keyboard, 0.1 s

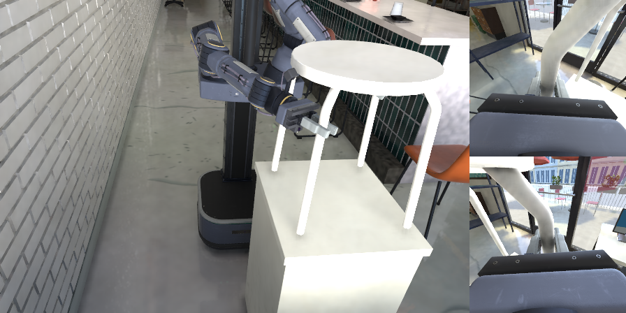R 242 387 748, 66 10 -74, -74 -8 -67, 24. L 497 411 1069, 69 33 -65, -70 10 -70, 24. Camera 1504, 3 53 85, 100 -5 0

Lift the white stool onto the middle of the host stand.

R> f2 x24 L> f2 x24
